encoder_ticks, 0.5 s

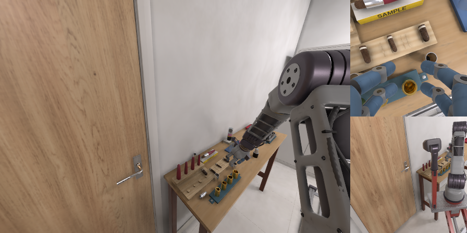R joints 19 36 105 30 21 25, 873 -165 108, 39 6 -92, 32 -94 8, 36, tips 18 -26 146, 18 26 147, -18 26 147, -18 -26 147. Torso joints 463. Base. Camera 279 191 617, 94 1 -34, 1 -100 0
2264,2457,3240,2384,2290,2337,36,18,-26,146,18,26,147,-18,26,147,-18,-26,147,463,0,0,2048

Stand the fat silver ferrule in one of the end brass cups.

2303,2558,3103,2435,2312,2392,36,18,-26,147,18,26,147,-18,26,147,-18,-26,147,463,0,0,2048
